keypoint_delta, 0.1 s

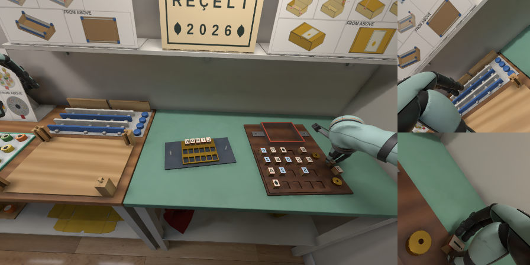R 508 473 351, 0 100 0, 97 0 23, 23, tips 13 22 104, 20 58 105, 5 58 105. L -353 180 273, -1 100 0, 13 0 -99, 81, tips 13 10 103, 18 -89 104, 3 -90 105. Base. Camera 509, 2 70 71, 100 -3 0

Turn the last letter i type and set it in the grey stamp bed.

R499504499496500499505500502t500499500i500500500m500499500 L500500500
